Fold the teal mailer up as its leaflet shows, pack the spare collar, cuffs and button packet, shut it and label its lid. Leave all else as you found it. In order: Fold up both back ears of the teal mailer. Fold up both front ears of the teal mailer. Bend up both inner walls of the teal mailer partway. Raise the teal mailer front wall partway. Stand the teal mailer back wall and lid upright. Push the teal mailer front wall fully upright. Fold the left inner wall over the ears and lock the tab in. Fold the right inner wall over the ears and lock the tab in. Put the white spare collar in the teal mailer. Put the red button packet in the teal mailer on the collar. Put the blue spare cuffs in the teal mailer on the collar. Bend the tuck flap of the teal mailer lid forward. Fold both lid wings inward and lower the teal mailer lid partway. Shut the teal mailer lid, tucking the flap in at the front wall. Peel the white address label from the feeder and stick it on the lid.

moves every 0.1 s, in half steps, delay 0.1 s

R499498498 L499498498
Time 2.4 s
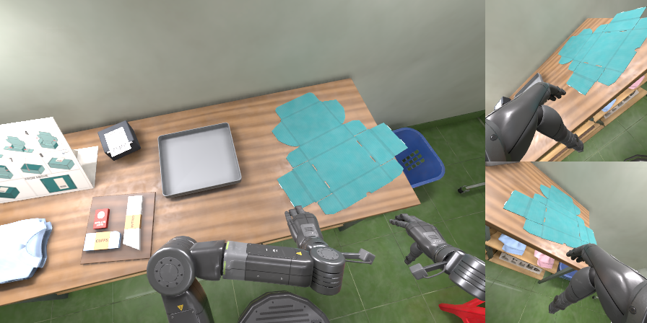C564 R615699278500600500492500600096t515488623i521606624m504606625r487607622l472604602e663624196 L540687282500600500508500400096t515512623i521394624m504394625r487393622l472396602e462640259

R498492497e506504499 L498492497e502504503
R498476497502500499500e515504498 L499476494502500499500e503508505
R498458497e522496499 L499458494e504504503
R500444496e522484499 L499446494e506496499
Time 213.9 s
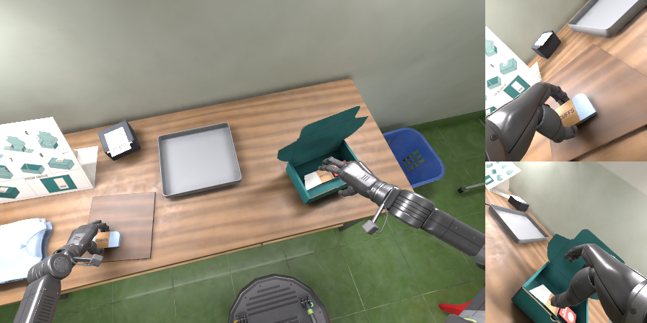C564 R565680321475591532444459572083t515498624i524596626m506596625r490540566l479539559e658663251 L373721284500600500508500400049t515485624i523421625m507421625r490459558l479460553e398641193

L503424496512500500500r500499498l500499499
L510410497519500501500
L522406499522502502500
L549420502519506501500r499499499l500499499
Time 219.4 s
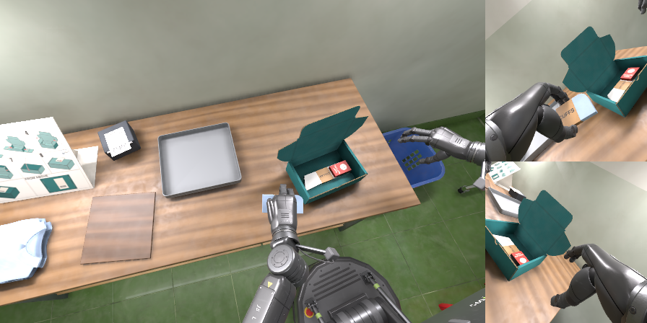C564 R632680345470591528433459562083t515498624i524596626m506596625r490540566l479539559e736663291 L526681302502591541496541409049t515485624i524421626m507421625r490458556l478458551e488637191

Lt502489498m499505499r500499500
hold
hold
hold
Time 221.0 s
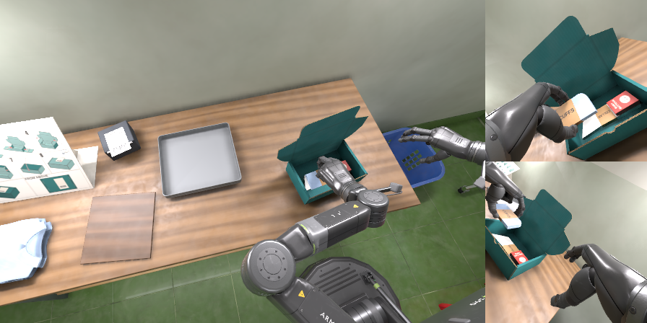C564 R633680346470591528433459562083t515498624i524596626m506596625r490540566l479539559e736663291 L567693332490596524536526411048t516484624i524421625m506421625r490457556l478458551e513639261

L485538531
L492514511495500496500
hold
Lt499490499m500504500
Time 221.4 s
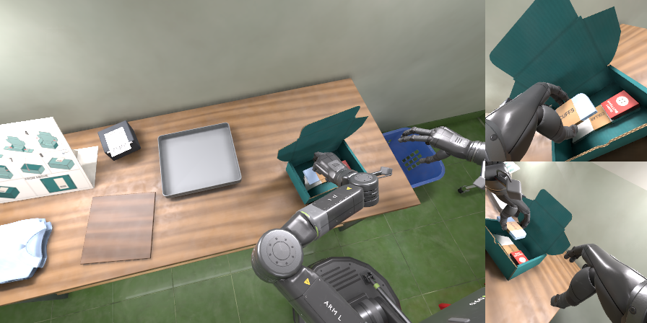C564 R633680346470591528433459562083t515498624i524596626m506596625r490540566l479539559e736663291 L565700337493599516538517409048t516484624i524421625m506421625r490457556l478458551e514641262

hold
hold
L496498497
L497498495
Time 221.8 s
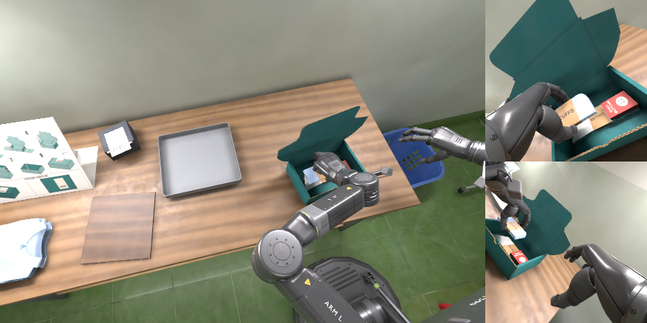C564 R633680346470591527433459562083t515498624i524596626m506596625r490540566l479539559e736663291 L565700337493598516538517409049t514484624i524421625m506421626r490457556l478458551e514641262

Le499492498
hold
hold
hold
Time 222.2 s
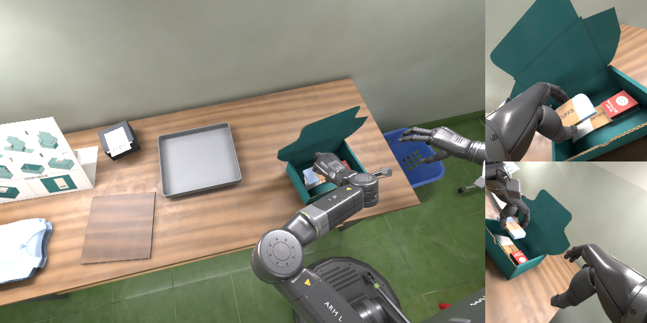C564 R633680346470591528433459562083t515498624i524596626m506596625r490540566l479539559e736663291 L565700337494598516538517409049t514485624i524421625m506421626r490457556l478458551e514640262

hold
L495524503492500498500
L493550508483502494500
L493566508480502493500t502489499m500505499
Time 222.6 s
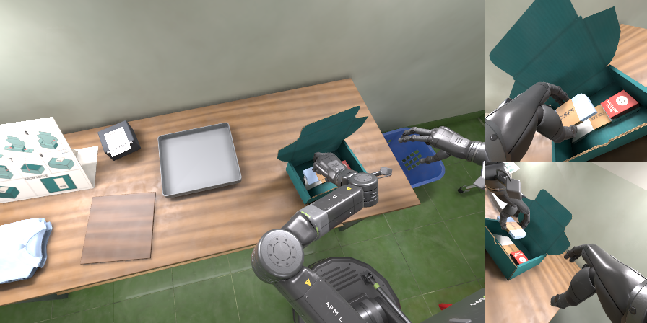C564 R633680346470591528433459562083t515498624i524596626m506596625r490540566l479539559e736663291 L565703337494599513538514409049t514485624i524421625m506421626r490457556l478458551e514643262

L495558507484500493500
L497548504488500495500e511520508
L498536501494500497500e508514507
L499532498496500497500e507512505
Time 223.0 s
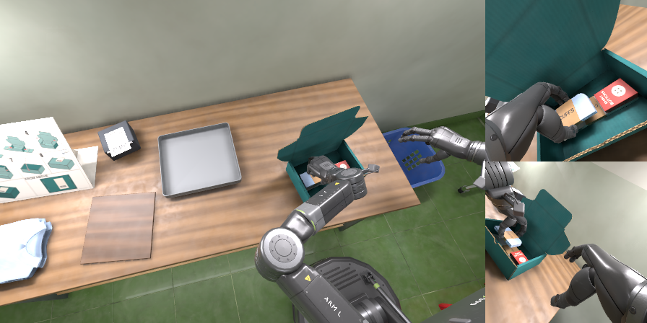C564 R633680346470591527433459562083t515498624i524596626m506596625r490540566l479539559e736663291 L564715339499600502538502408048t515484624i524421625m506421626r490457556l478458551e516647264

L498530497496500497500t500492499i499504500m500504499
L499518498t500497500i500501500m500501500
Lt500501500i500499500m500499500
Lt500501500i500499500m500499500
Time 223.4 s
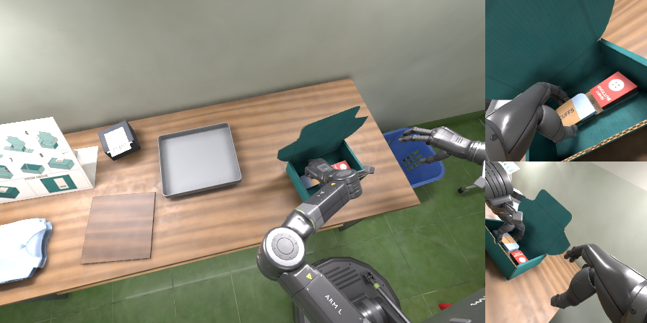C564 R633680346470591528433459562083t515498624i524596626m506596625r490540566l479539559e736663291 L564720339500600500538500407050t515485624i524420625m506420626r490457556l478458551e517649264

Lt500502500i500498500m500498500
Lt500502500i500498500m500498500
Lt500506500i500494500m500494500r500501501l500501501
Lt500507500i500494500m500494500r500500503
Lt500505500i500496500r500501505l500501504
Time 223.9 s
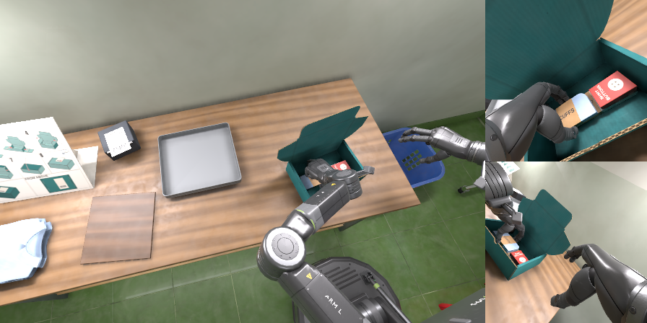C564 R633680346470591527433459562083t515498624i524596626m506596625r490540566l479539559e736663291 L564720339500600500538500407057t515489624i524417625m506417626r490457556l478459551e517649264

Lr500503505
Lr500502506l501501506
Lr500500503l501500503
Lr500499503l500500503
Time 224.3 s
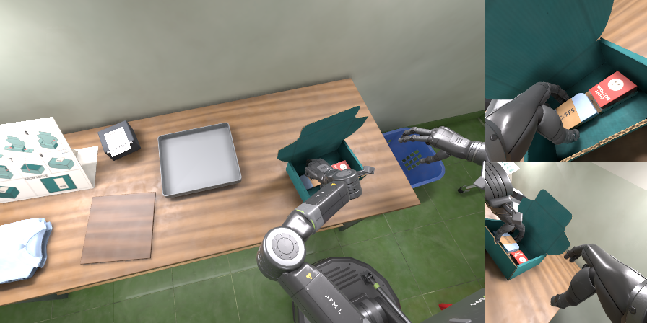C564 R633680346470591527433459562083t515498624i524596626m506596625r490540566l479539559e736663291 L564720339500600500538500407066t515494624i524413625m506412626r490460563l478460556e517649264

Lr500500502l500500502
hold
hold
L498478497503500501500
L498454497506500503500l501501501
